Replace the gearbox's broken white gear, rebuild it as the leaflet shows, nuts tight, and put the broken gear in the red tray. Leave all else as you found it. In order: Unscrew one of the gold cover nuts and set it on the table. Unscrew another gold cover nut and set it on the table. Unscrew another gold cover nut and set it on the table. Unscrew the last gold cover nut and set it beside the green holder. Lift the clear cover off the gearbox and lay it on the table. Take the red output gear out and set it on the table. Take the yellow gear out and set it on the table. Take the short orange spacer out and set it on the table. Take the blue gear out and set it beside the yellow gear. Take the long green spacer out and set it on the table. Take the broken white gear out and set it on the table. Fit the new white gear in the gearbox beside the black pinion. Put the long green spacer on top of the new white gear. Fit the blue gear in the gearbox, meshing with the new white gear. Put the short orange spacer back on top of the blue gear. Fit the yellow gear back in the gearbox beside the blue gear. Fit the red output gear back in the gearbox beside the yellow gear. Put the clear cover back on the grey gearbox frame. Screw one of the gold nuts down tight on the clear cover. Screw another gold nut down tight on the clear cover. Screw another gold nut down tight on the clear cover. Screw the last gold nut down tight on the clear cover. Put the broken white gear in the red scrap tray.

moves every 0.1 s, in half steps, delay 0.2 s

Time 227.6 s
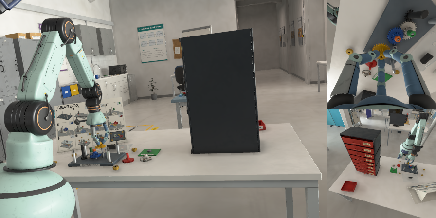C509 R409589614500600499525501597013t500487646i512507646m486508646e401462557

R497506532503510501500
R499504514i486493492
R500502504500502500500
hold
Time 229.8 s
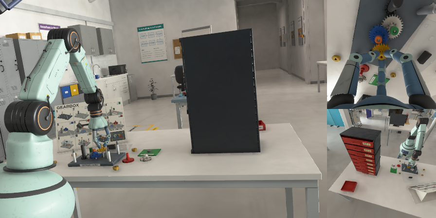C509 R408597622500600500529500596013t500487646i512508646m486508646e401469565

R500502500500482500500
R500504500500482500500
R500504500500482500500
R500504500500482500500
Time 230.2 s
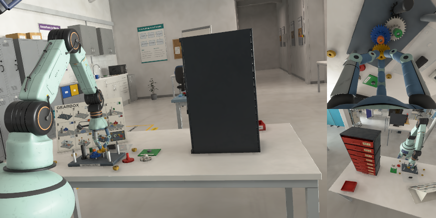C509 R408598622500600500516500599013t500487646i512508646m486508646e402469565

R500504500500482500500m516494492
R500506500500484500500
R500506500500496500500
R500506500500512500500
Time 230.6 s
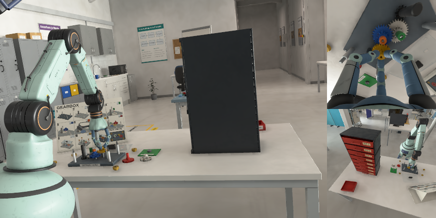C509 R408598622500600500504500600013t500487646i512508646m485507646e402470565

R500506500500522500500
R500506500500524500500
R500504500500516500500
hold
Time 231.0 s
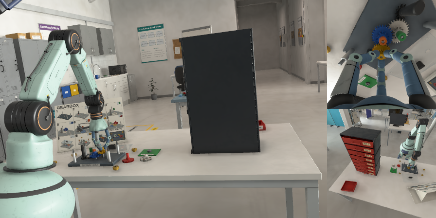C509 R408600622500600500509500600013t500487646i512507646m486508646e402470566

hold
Rt500506497i489495494m511495494
Rt500502499i496498498m504498498
Rt500499500i501501500m499501500
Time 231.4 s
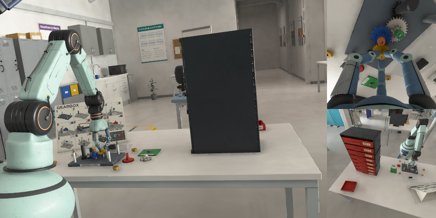C509 R408600622500600501516499599013t500487646i512507646m486508646e402470566

Rt500497500i503502500m497502500
Rt500495500i505503500m495503500
Rt500490500i509505500m491505500
Rt500489500i507503500m495503500
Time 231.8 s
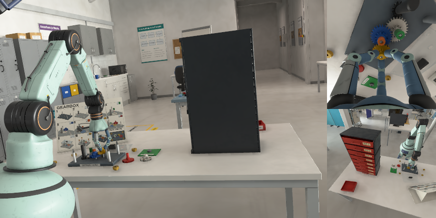C509 R408600622500600500516500599019t500483646i515509646m484509646e402471566

Rt500494500i504502500
R500498500t500499500
R500494500
R500486500
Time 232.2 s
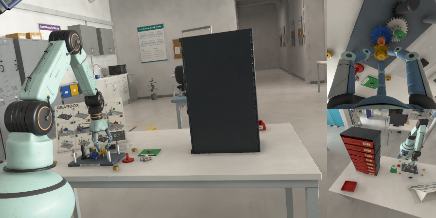C509 R408600622500600500516500599034t500474646i521512646m479512646e402471566

R505474497
R517466493
R535472485
R551482476
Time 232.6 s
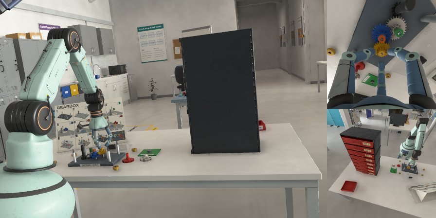C509 R409595621500600501516499599034t500475646i521512646m479512646e402468563

R569492468
R580498463
R584502461
R579508462
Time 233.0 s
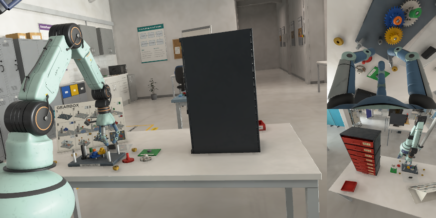C509 R422593616500600501516499599034t500475646i521512646m479512646e406466559

R569516468
R555524475
R537528484
R520528491499498498500
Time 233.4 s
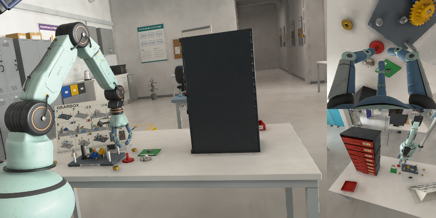C509 R438595608499600501516499599034t500475646i521512646m479512646e413466556

R510520497
R502510499
R500506500
hold
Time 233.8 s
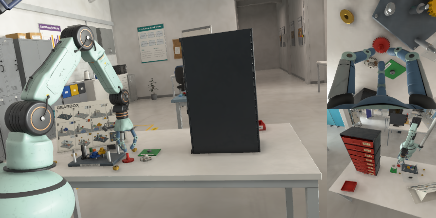C509 R442600606500600500515500599034t500475646i521512646m479512646e417469558

hold
hold
hold
R499512498t500501500i498499500m502499500
R499526498t500504499i494496498m506496498
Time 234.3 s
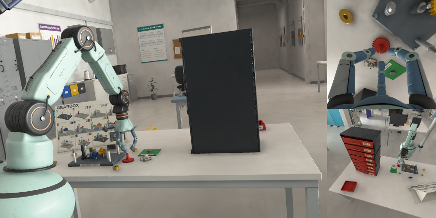C509 R442601606500600500515500599034t500475646i521512646m479512646e417470558

R500532500t500501500i498499500m502499500
R500530500t500505499i494497498m506497498
R500522500t500500501i500500501m500500501
R500510500t500504499i495497498m505497498
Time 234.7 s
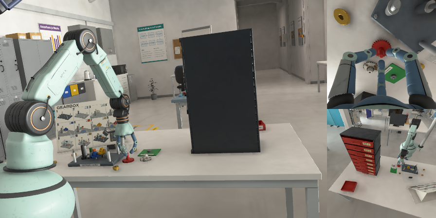C509 R442606606500600500515500599027t500477646i518510646m482510645e419473560

Rt500498501i503502502m497502502
R500500500
hold
Ri502501500
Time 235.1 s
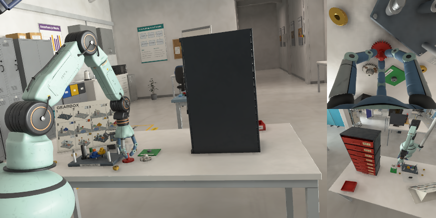C509 R442608606500600500515500599026t500478646i517510646m483510646e419474562

Rt500505500i495497500m504497500
Ri495497500
Rt500505500m505497500
Rt500505500i495497500m505497500
Rt500505500i495497500m505497500
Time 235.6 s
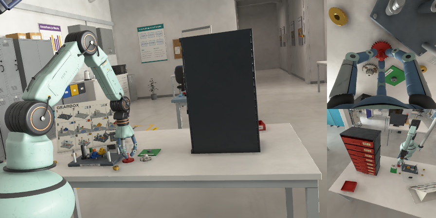C509 R442608606500600500515500599020t500482646i515509647m485509647e419474562

Rt500505500i495497500m505497500
Rt500505500i495497499m505497499
Rt500502499i496498498m504498498
Rt500506496i491495494m509495494
